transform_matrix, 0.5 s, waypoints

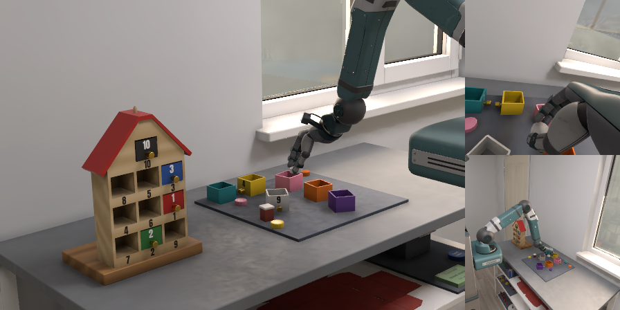R 644 13 100, 29 34 -90, 87 -49 10, 22, tips 15 28 124, 21 62 125, 4 68 125. Base. Camera -755 1270 638, 77 -58 -26, -61 -79 -3
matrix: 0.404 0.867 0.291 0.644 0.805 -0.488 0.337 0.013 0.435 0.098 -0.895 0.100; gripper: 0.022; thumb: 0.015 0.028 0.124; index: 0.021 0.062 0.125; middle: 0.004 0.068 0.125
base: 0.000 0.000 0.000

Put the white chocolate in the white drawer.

matrix: 0.299 0.922 0.245 0.628 0.847 -0.375 0.378 0.089 0.440 0.095 -0.893 0.081; gripper: 0.007; thumb: 0.015 0.032 0.123; middle: 0.004 0.065 0.124
